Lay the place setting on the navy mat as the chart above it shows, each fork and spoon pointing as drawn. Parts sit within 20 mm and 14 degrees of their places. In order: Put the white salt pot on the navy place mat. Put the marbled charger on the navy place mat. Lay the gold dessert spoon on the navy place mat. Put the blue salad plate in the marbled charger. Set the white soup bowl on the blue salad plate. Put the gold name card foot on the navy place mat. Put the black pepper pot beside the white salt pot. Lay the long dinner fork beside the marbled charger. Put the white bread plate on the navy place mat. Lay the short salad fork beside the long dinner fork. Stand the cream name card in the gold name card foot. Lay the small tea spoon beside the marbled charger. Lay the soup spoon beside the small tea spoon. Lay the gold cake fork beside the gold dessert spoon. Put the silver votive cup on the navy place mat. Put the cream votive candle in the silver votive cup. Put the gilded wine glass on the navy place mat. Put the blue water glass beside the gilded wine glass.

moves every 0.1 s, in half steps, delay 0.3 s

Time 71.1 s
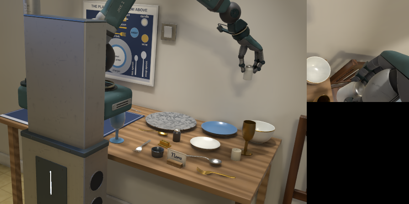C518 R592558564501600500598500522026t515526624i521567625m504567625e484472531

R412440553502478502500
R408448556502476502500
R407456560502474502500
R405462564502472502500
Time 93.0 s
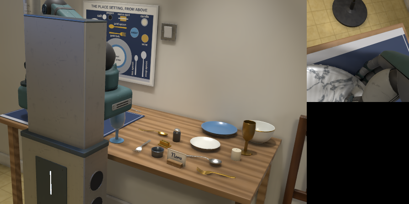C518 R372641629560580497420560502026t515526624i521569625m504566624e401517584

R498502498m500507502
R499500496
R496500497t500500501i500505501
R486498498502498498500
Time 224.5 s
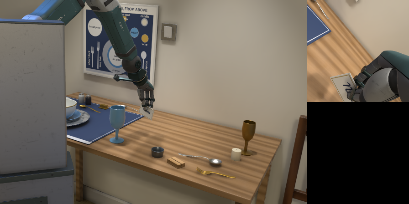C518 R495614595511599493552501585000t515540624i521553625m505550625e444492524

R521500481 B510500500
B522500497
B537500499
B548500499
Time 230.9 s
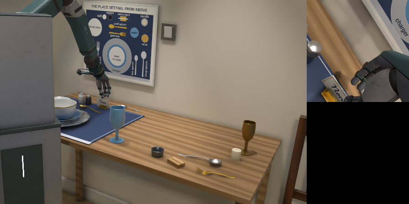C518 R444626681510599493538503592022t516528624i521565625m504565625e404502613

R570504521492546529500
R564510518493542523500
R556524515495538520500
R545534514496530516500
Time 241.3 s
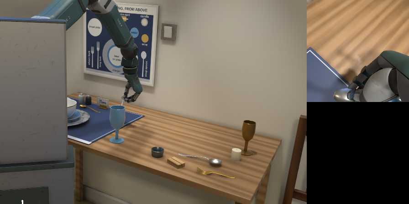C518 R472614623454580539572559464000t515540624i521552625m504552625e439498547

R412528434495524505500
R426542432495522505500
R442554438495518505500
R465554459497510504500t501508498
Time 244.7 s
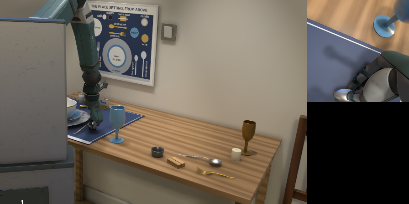C518 R437642605465580549549560437000t515538625i521552625m504552625e427502557

R503490494t500497500
R503482490
R487476478500488502500
R464476467500470502500
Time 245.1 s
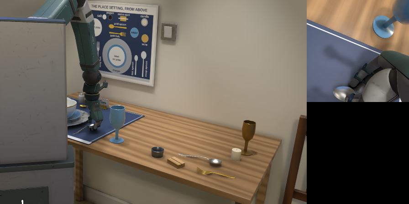C518 R437641604465580549549560437015t515531624i521562626m504561625e427501556

R443484458500454502500
R434496453500448502500
R443512458500454502500
R458526468500464502500
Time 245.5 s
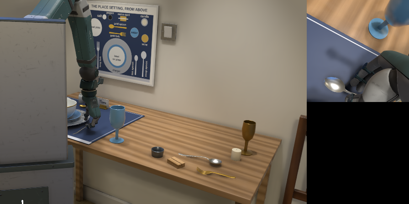C518 R429636598456580540560560447016t515531624i521563625m504562625e423495552

R476528483500478502500
R493524493
R501514496
R503502496
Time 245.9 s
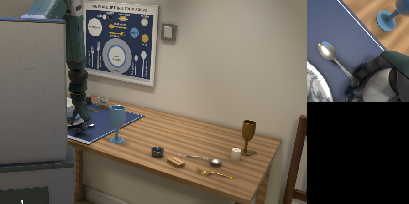C518 R420639591447580527572560464016t515531624i521563625m504562625e420495553

R500478498m500502501
R504452501502502502500
R521428507502506502500
R540416517502510502500
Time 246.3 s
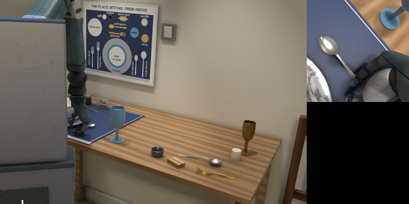C518 R419641591446580526572560466015t515531624i521562625m504561625e419497555

R546432522500510502500
R540458519500508502500
R525482511
R510496503
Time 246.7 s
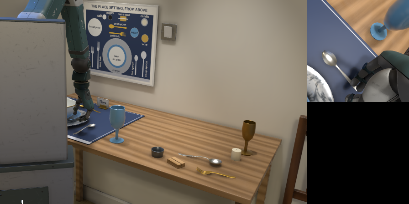C518 R425625594448580529571560462016t515531624i521563625m504562625e419487545

hold
hold
hold
R506480499t500495500i500505500m500505500
R520462505502498500500
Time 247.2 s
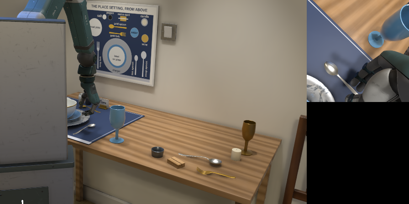C518 R429621596449580530570560460016t515531624i521563625m504562625e421485542

R558466520504496501500
R597480531504494499500
R623492530506490499500
R632498521506486497500
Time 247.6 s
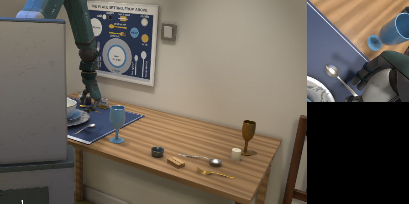C518 R435615598449580530571560462025t515527624i521567625m504567625e422483539

R636502512506484497500
R637502502504482497500
R638502490505478495500
R638502480507476493500
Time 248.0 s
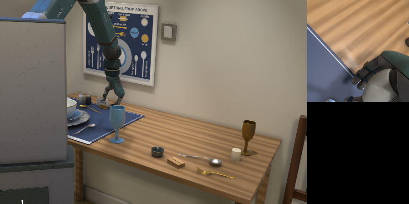C518 R458614604448581528575559469026t515527624i521568625m504567625e431487540

R635502469505476493500
R632500461503474492500
R630500450503474492500
R627502442503474492500
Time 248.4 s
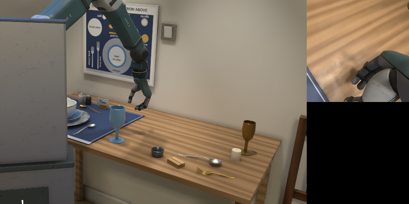C518 R487614602448583521582555484026t515526624i521568625m504567625e445494539

R624502432501474490500
R621500423501474490500
R612500416501476490500
R607502409499476492500
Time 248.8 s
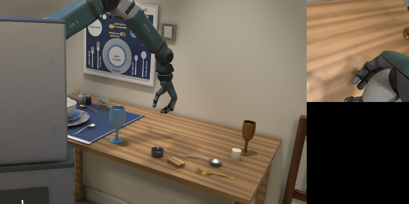C518 R515614592451586511587550500026t515526624i521568625m504567625e458502535

R604502401499478492500
R599502394499480492500
R591502389497480492500
R584506384497482492500
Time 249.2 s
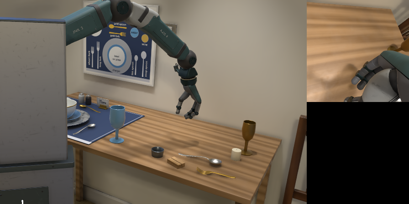C518 R541614573457590498589543516026t515526624i521568625m504567625e471511525

R576522381497486492500
R568538382497488494500
R554564396497488494500
R539584416499488496500
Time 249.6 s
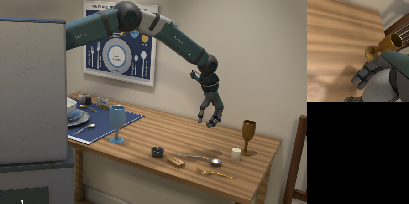C518 R558615553463592490589538525026t515526624i521568625m504567625e477517518

R521580446
R510560469502498498500
R504532482
hold
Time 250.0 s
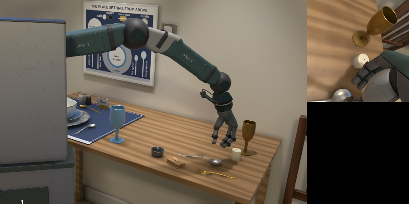C518 R568629535467593484588536530026t515526624i521568625m504567625e484529510

hold
hold
hold
R504524482
R505544480
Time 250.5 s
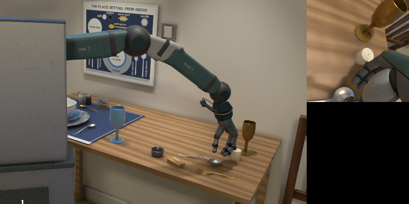C518 R568635534468593483588535530026t515526624i521568625m504567625e485534509

R504544482
R504534484
R504518486
R502508486
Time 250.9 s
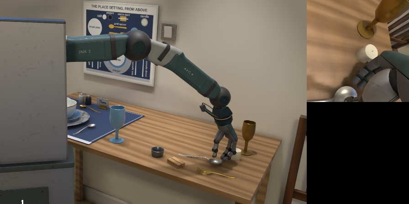C518 R568641534468593483588536530026t515526624i521568625m504567625e486538509

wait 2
Rt500506500i500498501m500495500
R500508486
R498510486t500506500i500497501m500495500
Rt500505500i500496500m500495500
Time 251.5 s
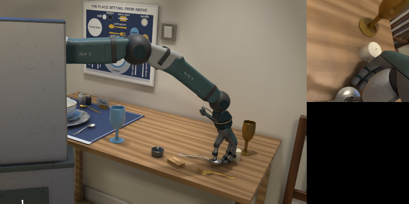C518 R569643534469594484589535530025t515527624i521566625m504567625e486541509

Rt500505500i501496500m500495500
R500508484t500505500i501496500m500495500
R500508484t500505500i500497501m500495500
Rt500505500i500497501m500495500
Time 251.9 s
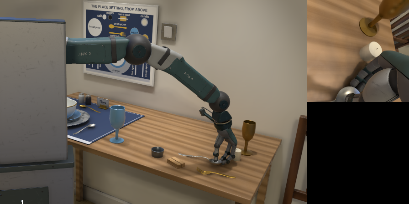C518 R569644534469594484589535530012t515533625i521560625m504561625e486541509

Ri500497501m500494500
R500508486t500503499i500499500m500499499
Rt501510496i500497498m500498498
R500506486t502518493i499493496m500496497
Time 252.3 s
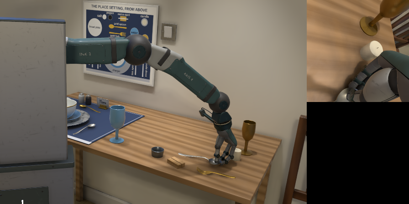C518 R568644533469594484589535530001t515538625i521554625m504556626e487541509

R502496486t503521491i499490495m500493496
R502482486t503519492
R504462488
R504448486t503517493i499489495
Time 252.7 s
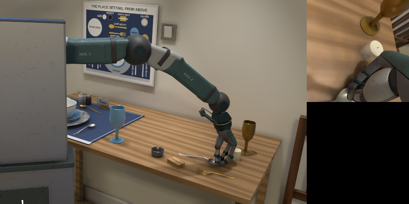C518 R568644533469593483589535530000t515540624i521553625m504555625e487541509

R502446486
R504454486
R504474486
hold
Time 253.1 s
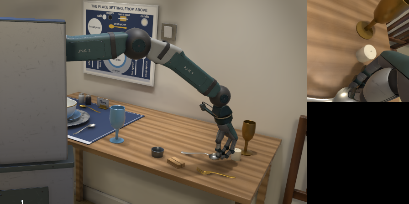C518 R568635533469593483589535530000t515542624i521553625m504553624e485533509

hold
hold
R502500488t502517493m501496498
R502498488t501516494i499490496m501496499
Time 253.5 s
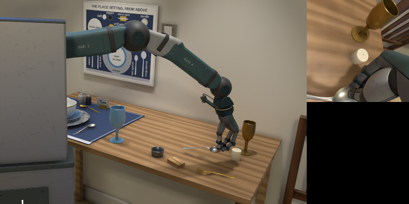C518 R568630533469593483589535530000t515542624i521553625m504553624e485531509

R504480486504500503500t501513495i500492497m501497499
R502456488503498504500t501512496i500493497
R493426495502496502500t501510496i500493497m500498499
R479402503502492502500t501509497
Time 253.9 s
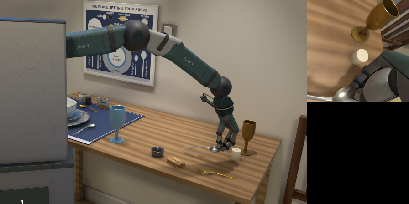C518 R568630533468593483588536530000t515542624i520553625m504553625e485530509

R459396517501486504500
R442406529499480506500i499494498
R426426543499474508500t501509497
R415444551499470508500m500499500
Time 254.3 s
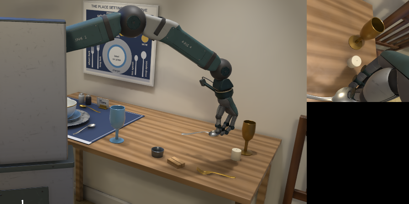C518 R563609537468593481586537535000t515541624i521553624m504554625e479515509

R408460556497468508500t500508497
R401474560497464508500
R399488561497462508500
R399496565497462508500i500495498m500498499
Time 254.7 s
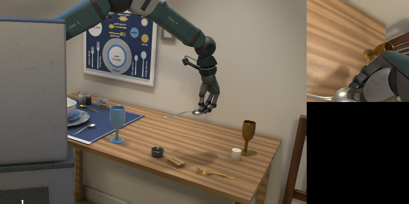C518 R547596547469591472578541548000t515541624i521553625m504554625e470502513

R399502565497460510500
R397504565497458510500
R396504567497456508500
R396502567497456508500
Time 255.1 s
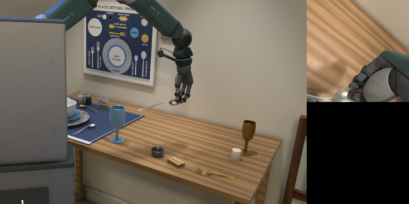C518 R525593562475588460560546565000t515541624i521553625m504554625e458491519

R396502567495456507500
R396504567495454507500
R394506569495454507500
R394508569495454507500
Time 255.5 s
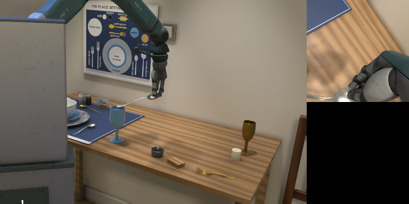C518 R500593579489585448530553579000t515541624i521553625m504554625e445486527

R396516567495454507500
R396526567495454505500
R401540566495458505500
R405556560495460505500
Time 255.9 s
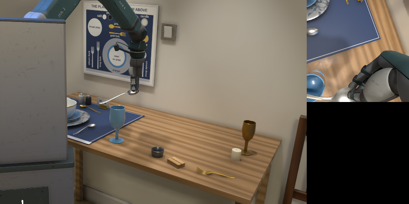C518 R480594592503582443504557582000t515541624i521553625m504554625e438486533

R417576552497464504500
R430590543497470504500
R450604530497478504500
R469608518500488502500
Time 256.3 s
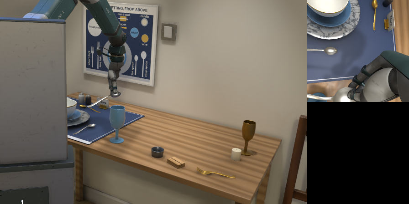C518 R460604606519580443477560576000t515541624i521553625m504554625e431490544

R485590506502494502500
R494562501
R498532498
hold
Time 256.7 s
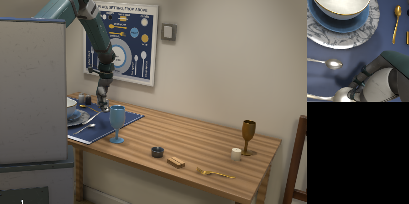C518 R450627612526579444465562571000t515541624i521553625m504554625e429506559

hold
hold
R500516500
R500534502500502502500
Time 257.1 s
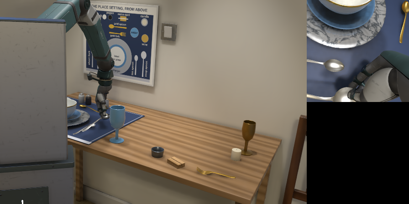C518 R450631612526579444465561571000t515541624i521553625m504554625e429508560

R500542502
R500542500502502502500
R500534498t502508498i499494498m500499500
R499522496
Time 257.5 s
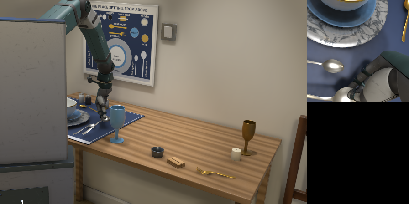C518 R450636613526579444466562571000t515541624i521553625m504554625e429511562

R500510498
hold
hold
R501498496t501506498i500496498
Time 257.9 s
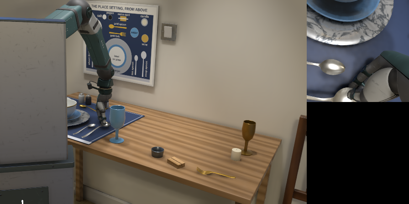C518 R450642613526579444467562571000t515541624i521553625m504554626e430516564

Rt500502499i500499499m500500499
R499498496t500499500i500501500m500501500
R498496498t500497500i500503500m500503500
Rt500495500i500505500m500505500
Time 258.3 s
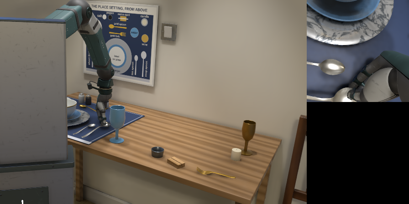C518 R450642613526579444466561571000t515541625i521553625m504554626e430516564

R500496498t500491500i500509501m500508500
R498488502t500493500i500506501m500506500
R496476501502498502500t500496500m500503500
R489468478502492502500
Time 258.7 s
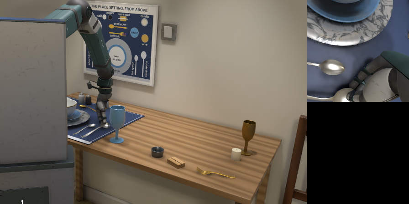C518 R450641613526579444466561571010t515535625i521559625m504560625e430515564

R481470447500484502500m500499500
R474482422500476502500
R468496405502470502500
R467504397502468502500
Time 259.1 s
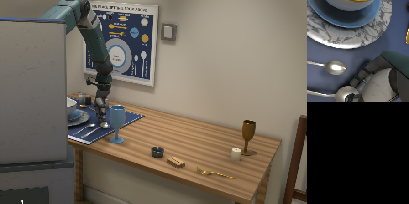C518 R448636611528579446463561570016t515531625i521562626m504563625e429511562

R467506397500468502500
R471516412500472502500
R477526428500478502500
R487530458498488502500
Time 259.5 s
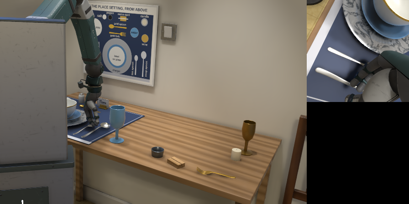C518 R442635591540579454449561560016t515531625i521562626m504562625e426499555

R496528485500496502500
R500518498
R500504498m500503501
R503484496m500506502
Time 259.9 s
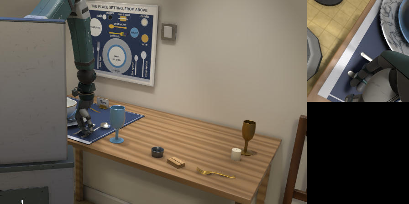C518 R438640578545579459441561552016t515531625i521562626m504562625e425497553

R506460501m500506502
R521436523500504502500m500502501
R540428546500508502500
R564444565500510502500m500499500
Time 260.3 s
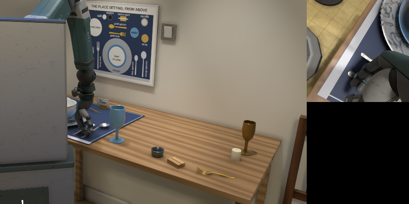C518 R438638579546579460441561553016t515531625i521562626m504562625e424497553

R579466571500512502500m500499499
R593478563500516502500
R597484543502518502500
R581488513502516500500
